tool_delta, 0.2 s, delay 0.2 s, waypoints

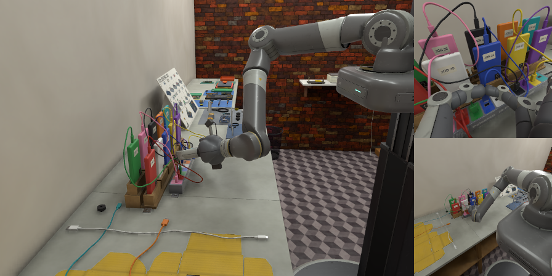R -98 442 1048, -85 28 45, 51 20 84, 0, tips 0 -7 158, 30 127 154, 0 12 162, -30 125 157. Base. Camera 1338, 0 34 94, 100 1 0

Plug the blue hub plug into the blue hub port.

R492502503t500511492i500500501m500489495r500501499 B500500500
